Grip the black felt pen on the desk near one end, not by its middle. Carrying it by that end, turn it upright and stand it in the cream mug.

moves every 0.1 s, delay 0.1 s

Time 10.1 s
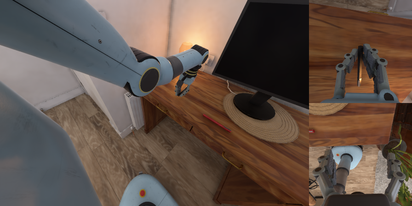C548 R620570266499600500570500429104e567538213 L536602362484599504426485565011e488532305

L481475514502514514500
L481474516503514515500
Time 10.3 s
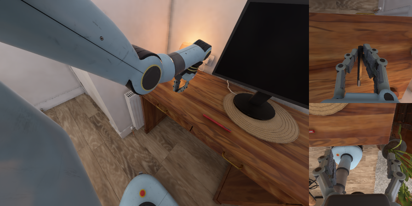C548 R620570266499600500570500429104e567538213 L532597365475597508435478572011e489531305

L481474517503514515500
L481475517502514514500
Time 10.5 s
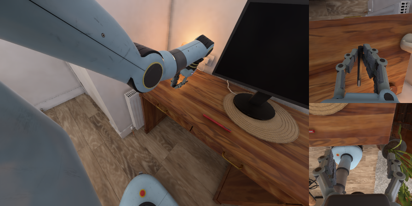C548 R620570266499600500570500429104e567538213 L528591368467593513445470578011e490530306

L480475518502514514500
L480475519503514514500
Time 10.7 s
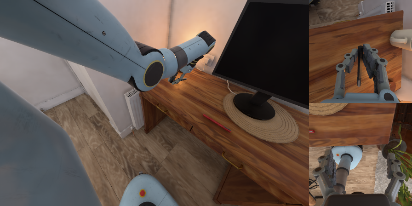C548 R620570266499600500570500429104e567538213 L524586372459589518457464583011e491529306

L481476519503514514500
L481477519503514514500
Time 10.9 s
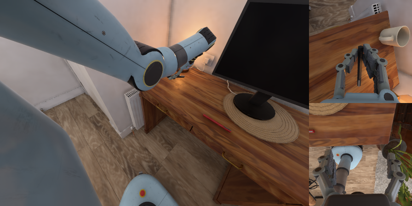C548 R620570266499600500570500429104e567538213 L520581376453585524470458586011e491529307

L481477519503513514500
L482478519502513514500
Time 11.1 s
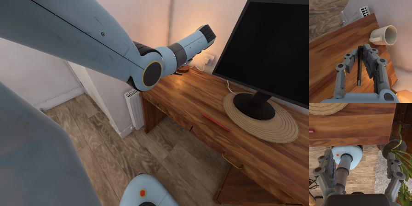C548 R620570266499600500570500429104e567538213 L516576380447579531483454587011e490529307

L483479520502514514500
L483480520503514514500
